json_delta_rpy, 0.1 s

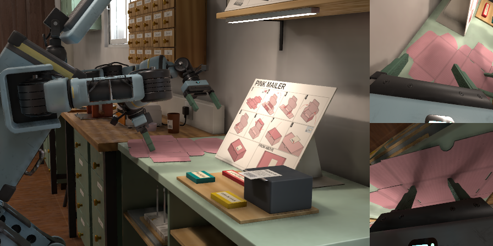R 463 16 18, 39 -5 -92, 13 99 0, 79. L 718 116 140, 26 -66 -71, -93 -37 0, 110. Base. Camera 68 -1664 362, 30 94 -15, 95 -30 0

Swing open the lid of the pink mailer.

{"right": {"position": {"x": -6.1, "y": -9.7, "z": 0.4}, "rotation": {"roll": 0.1, "pitch": -0.3, "yaw": 1.6}, "grip": 0.73}}
